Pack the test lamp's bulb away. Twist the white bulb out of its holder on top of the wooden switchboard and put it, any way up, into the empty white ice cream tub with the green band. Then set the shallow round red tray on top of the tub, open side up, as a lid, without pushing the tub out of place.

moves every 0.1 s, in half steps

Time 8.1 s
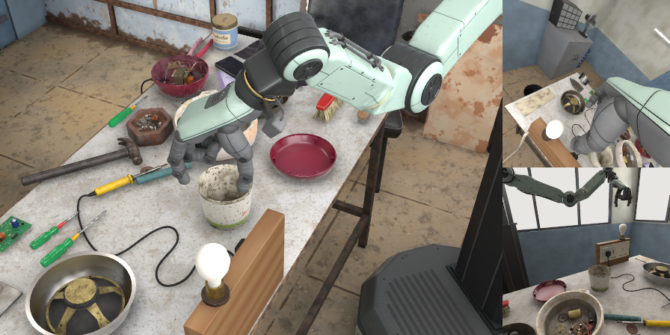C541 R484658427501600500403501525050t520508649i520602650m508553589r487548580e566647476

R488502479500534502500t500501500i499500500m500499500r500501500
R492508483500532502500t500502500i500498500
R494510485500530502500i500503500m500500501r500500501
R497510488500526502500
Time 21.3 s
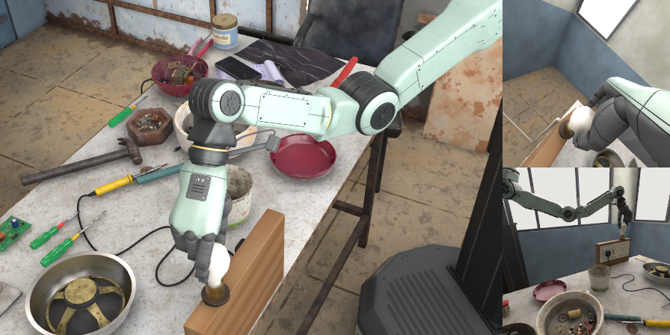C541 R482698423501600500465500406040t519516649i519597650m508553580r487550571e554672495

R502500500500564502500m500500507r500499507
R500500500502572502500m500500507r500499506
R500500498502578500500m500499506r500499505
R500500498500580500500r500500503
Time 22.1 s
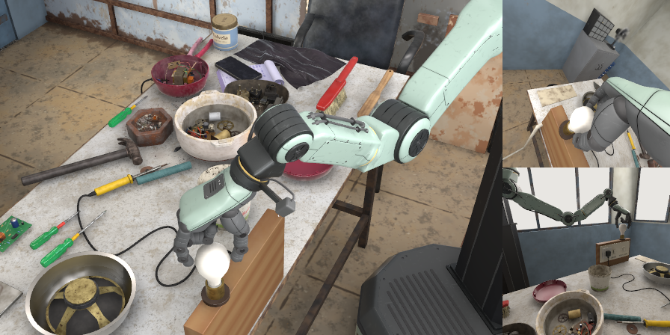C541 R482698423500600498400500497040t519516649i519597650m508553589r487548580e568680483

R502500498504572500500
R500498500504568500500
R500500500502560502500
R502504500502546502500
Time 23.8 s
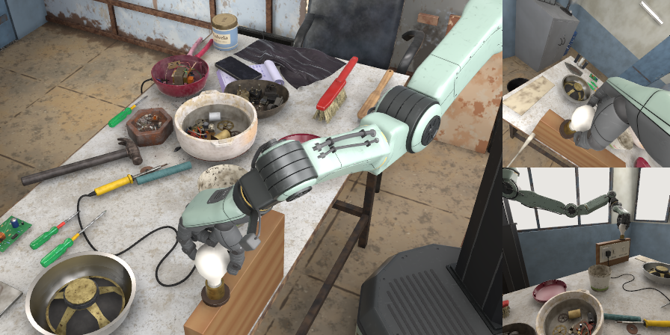C541 R482699423500600500409500541034t519520648i519593650m508553588r487548578e568667474

R500500500500442500500m500500496r500500496
R500500500500436500500t502519497i502480497m500500496r500500497
R500500500498428500500m500500496r500500497
R500500500498424498500m500500496r500500497
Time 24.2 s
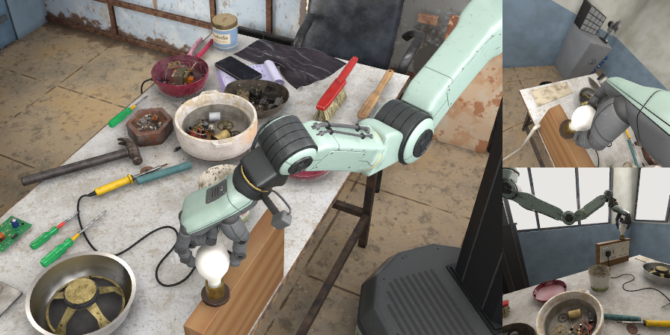C541 R482699423500600500400500501033t519520648i519592650m508553583r487548574e569680482

R500500500500422498500m500500496r500501497
R500500500500420500500
R500500502498418500500m500500497r500501497
R500500502498420498500
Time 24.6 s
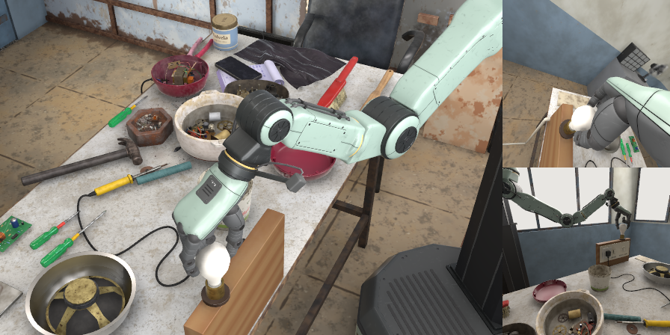C541 R482699423499600501422500437033t519520648i519592650m508553578r487550570e563683490

R500500500500422498500m500501498r500501498
R500500500500424498500
R500500502498434498500m500501499r499502499
R500500500498444498500
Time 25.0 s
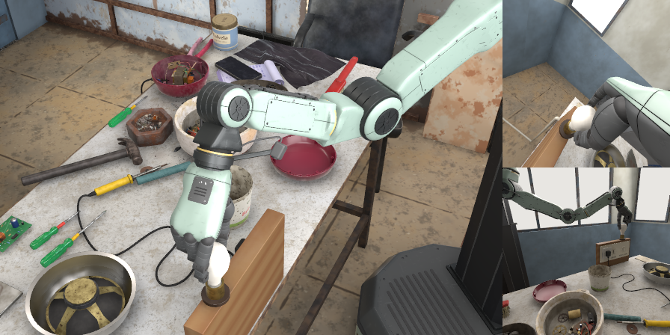C541 R482699423500600501463500407034t519520648i519592650m508554576r487551568e555674495

R500500500500448498500
R502498502500458498500
R502498502498478500500
hold
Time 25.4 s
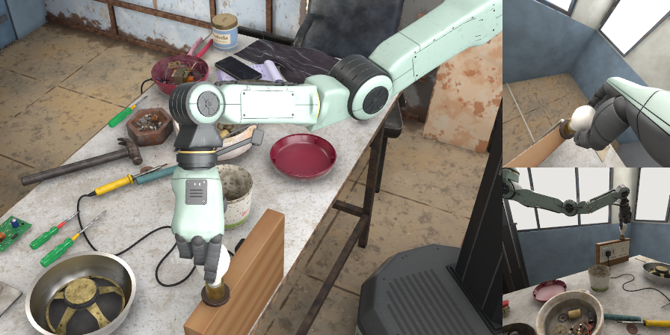C541 R482699423500600500497500400034t519520648i519592650m508554576r486552568e550663495

R502500502500500500500
R500500500
hold
hold
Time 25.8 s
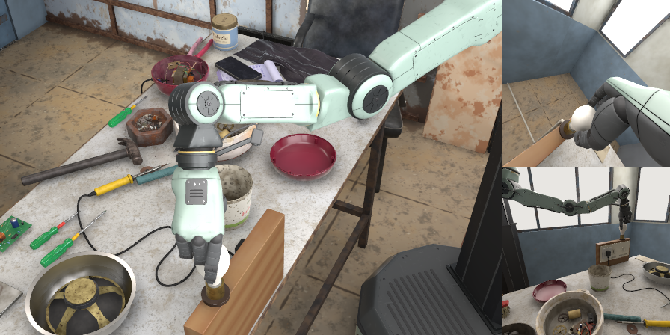C541 R482699423500600500498500400034t519520648i519592650m508554576r486552568e550662495

R500498500t502512499i502488499
R500496500t500502500i500498500
R500494500t500499500i500501500
R500492500500502500500
R500492500500510500500t500499500i500501500
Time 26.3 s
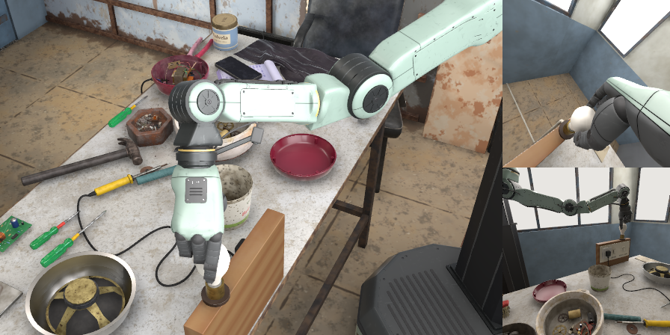C541 R482698423500600500497500400036t519519649i519593650m508554576r486552568e550662495

R502494500500520500500
R502498500500536500500t500496500i500504500m500499505r500498504
R500500500500552500500m500500507r500499506
R500502500500560500500t501498500m500500507r500499506
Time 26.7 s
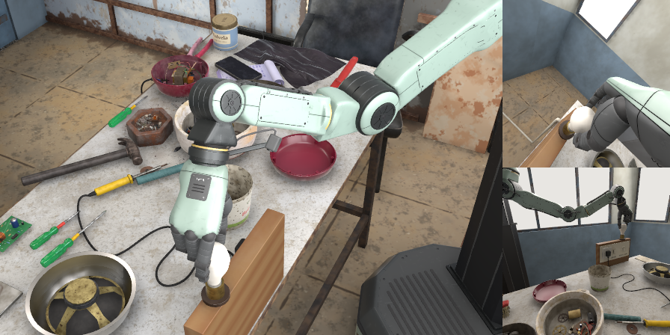C541 R482697423500600500465500406040t519516649i519597650m508553582r486550572e554672495

R500500500500566500500m500500507r501499506
R500500500502572500500i501500500m500499506r501499505
R502500498502576500500m500499505r500498505
R500500498502580502500r500499503
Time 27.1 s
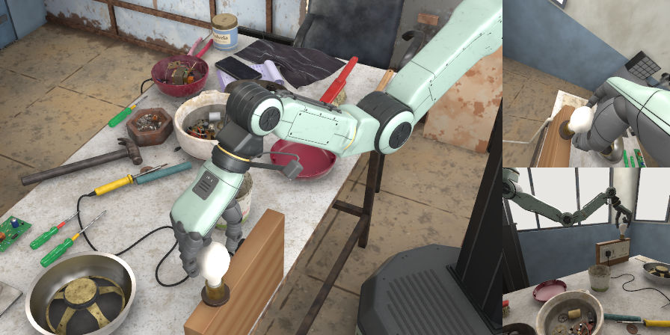C541 R482697423501600499420500439040t520515649i520597650m508552589r487549579e562681491

R500500500502582502500
R502498500502582502500
R500498500502580502500
R500500498502578502500
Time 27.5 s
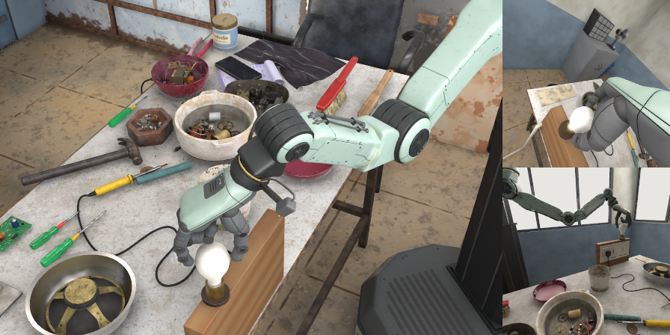C541 R482697423500600499400500497040t520515649i520597650m508552589r487548580e568680483

R500500498502572500500
R500500498502566500500
R500500500502560500500
R502504500502548500500
